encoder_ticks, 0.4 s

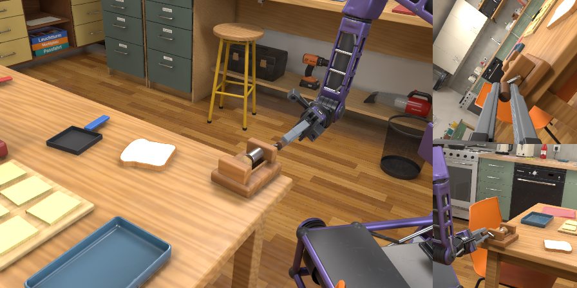R joints 73 67 9 114 -111 -82 -117, 368 -187 806, 76 65 0, 32 -38 -87, 17. Torso joints 62. Camera 690 556 1258, -19 -84 -51, -98 19 5
2884,2805,2152,3341,789,1116,722,17,62

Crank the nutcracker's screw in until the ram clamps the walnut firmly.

2837,2781,2113,3326,819,1070,1162,0,62
